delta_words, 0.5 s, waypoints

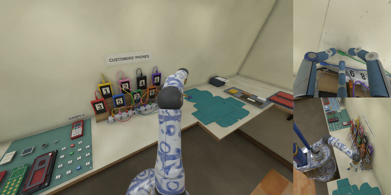R 213 479 587, -4 100 0, -94 -3 -33, 35, tips 0 -25 147, 22 13 146, -22 13 147. Base. Head -26 35. Camera 515, 0 57 82, 100 0 0

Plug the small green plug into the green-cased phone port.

R left 8 up 4 away 4 tipnear 1 ccw 11 tipleft 1 open 1t500500500i501500501m500501499 B501499500
